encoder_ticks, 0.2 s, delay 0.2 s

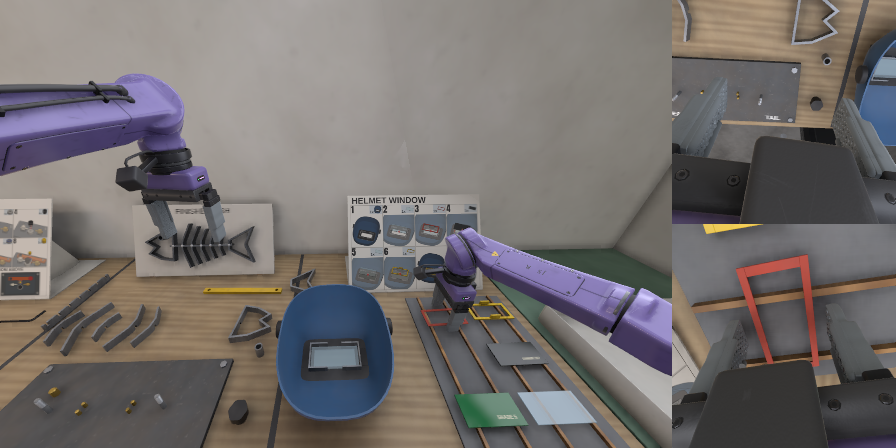R joints 109 40 69 81 74 102 -95, 583 -234 21, 0 0 -100, -98 -18 0, 70. L joints 169 16 6 76 21 -115 40, 485 324 294, 0 0 -100, 0 -100 0, 94. Torso joints 593. Base. Camera 141 10 512, 88 9 -47, 11 -99 0
3293,2506,2835,2967,2891,3210,968,70,3969,2234,2116,2912,2288,736,2502,94,593,0,0,2048

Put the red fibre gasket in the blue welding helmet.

3291,2506,2835,2967,2891,3209,969,45,3969,2234,2116,2912,2288,736,2502,94,593,0,0,2048
